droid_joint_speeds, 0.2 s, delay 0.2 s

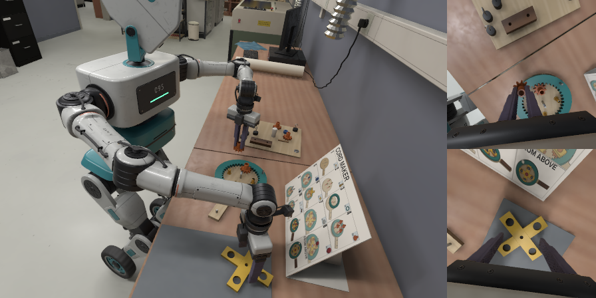R joints 89 21 -102 47 -82 80 -13, 621 -228 44, 0 0 -100, 61 -79 0, 98. L joints 83 53 -81 119 -92 95 -30, 390 215 108, 0 1 -100, 100 -10 -1, 19. Torso joints 248. Base. Camera 690 -639 730, -32 74 -59, 89 45 8

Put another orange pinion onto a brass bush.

[-0.01, 0.00, 0.00, 0.01, 0.00, -0.01, 0.01, 0.23, -0.09, -0.53, -0.07, -0.20, -0.16, -0.05, 0.27, 1.00, 0.006, 0.000, 0.000, 0.00]
